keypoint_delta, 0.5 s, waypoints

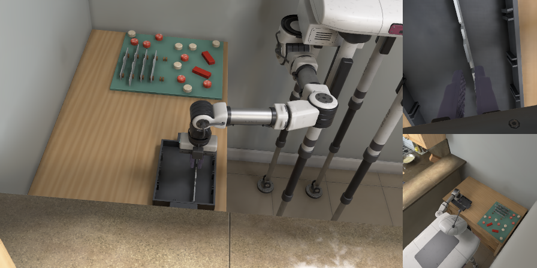R 67 1073 854, 0 100 1, 100 0 -5, 13. Base. Camera 1140, 6 74 68, 100 -8 0

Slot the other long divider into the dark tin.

R415478678496500499505500499
